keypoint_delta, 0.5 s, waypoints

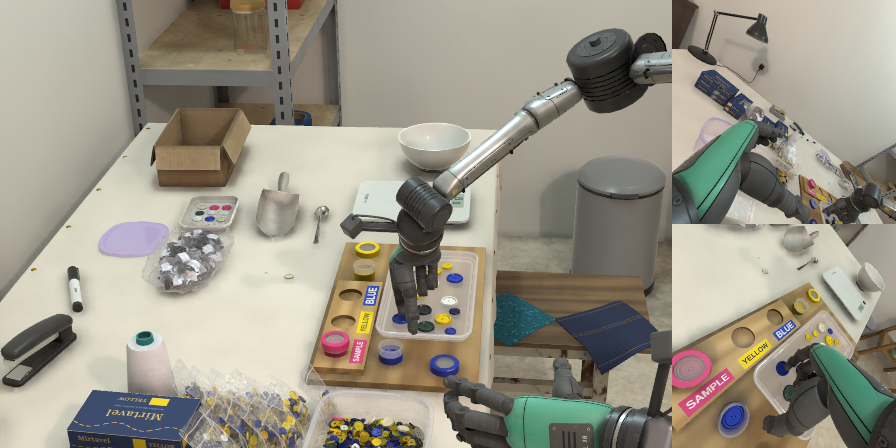R 74 866 1369, 3 97 -25, -13 25 96, 49, tips 15 3 124, 15 90 125, 6 44 74, -10 40 66, -21 39 60. L 149 638 884, -23 18 96, 97 -3 24, 96, tips 15 12 123, 21 -106 124, 4 -106 125, -13 -107 122, -28 -104 102. Camera 912, -2 46 89, 100 4 0

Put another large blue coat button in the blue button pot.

R496502506501499495500502503t500500500i500503500m500500500r500500500l500500500 L500500500
